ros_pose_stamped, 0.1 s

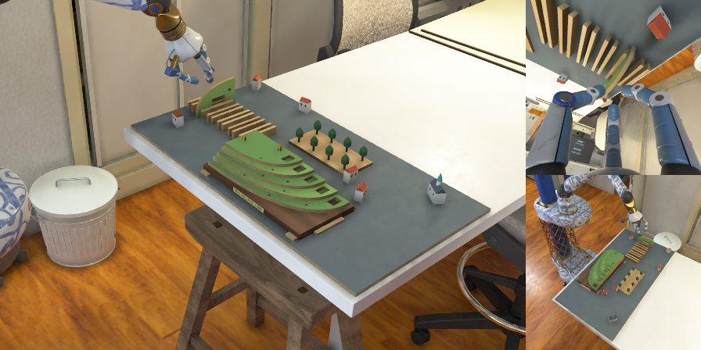R 716 56 125, 51 1 -86, -5 100 -2, 28, tips 0 -22 147, 19 11 146, -19 11 146. Base. Camera -175 -1209 864, 55 63 -55, 77 -64 4
pose: {position: {x: 0.7163, y: 0.0559, z: 0.1249}, orientation: {x: -0.024, y: 0.964, z: -0.002, w: 0.265}}
gripper: {position: 0.0277}
thumb: {thumb_x: 0.0000, thumb_y: -0.0219, thumb_z: 0.1469}
index: {index_x: 0.0188, index_y: 0.0108, index_z: 0.1463}
middle: {middle_x: -0.0189, middle_y: 0.0112, middle_z: 0.1465}
base: {forward: 0.0000, left: 0.0000, turn_left: 0.000}

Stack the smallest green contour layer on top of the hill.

pose: {position: {x: 0.7217, y: 0.0615, z: 0.1153}, orientation: {x: -0.014, y: 0.966, z: 0.007, w: 0.258}}
gripper: {position: 0.0280}
thumb: {thumb_x: 0.0000, thumb_y: -0.0223, thumb_z: 0.1469}
index: {index_x: 0.0187, index_y: 0.0111, index_z: 0.1460}
middle: {middle_x: -0.0186, middle_y: 0.0112, middle_z: 0.1462}
base: {forward: 0.0000, left: 0.0001, turn_left: 0.000}
